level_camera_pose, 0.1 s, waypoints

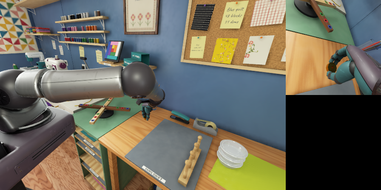R 32 483 731, 1 100 0, -38 0 92, 24, tips 15 25 124, 24 64 126, 6 66 125, -10 42 56, -22 42 51. Base. Camera 1328, 1 40 92, 100 -2 0
R508621433501600500462500592024t500500500i500500500m500500500r500500500l500500500 B500500500

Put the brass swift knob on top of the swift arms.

R494619436501600501434500575010t502518495i499490497m500491497
